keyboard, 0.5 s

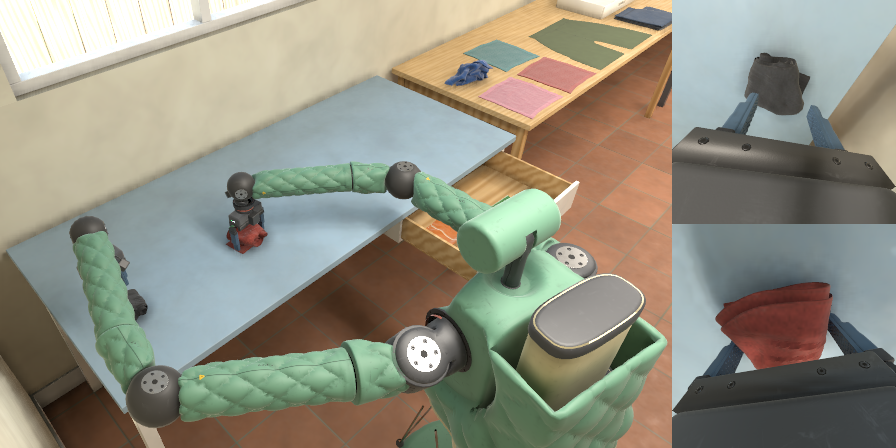R -299 1215 1327, 0 100 0, 57 0 82, 110. L -625 1112 1003, 0 100 0, -63 0 -78, 69. Base. Camera 2031, -1 66 75, 100 1 0

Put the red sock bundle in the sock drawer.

R> f2 x3
